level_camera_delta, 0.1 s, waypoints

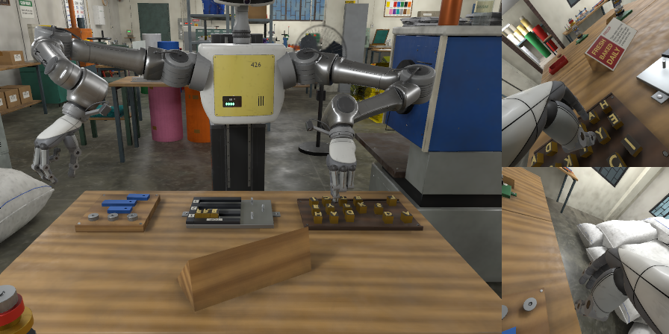R -475 345 891, 1 100 0, -69 0 -72, 29, tips 15 28 134, 25 73 135, 7 73 135, -11 44 72. L 224 409 922, -1 100 -2, 6 2 100, 13, tips 15 -30 134, 16 -72 136, 7 -47 80, -11 -43 71. Base. Camera 478, 0 34 94, 100 0 0

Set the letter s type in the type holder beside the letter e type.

R500500499500500501501t499500500i500500500m500500500r500500500 L594506510500499500499t500500500i501501500m500500500r500500499 B500500500
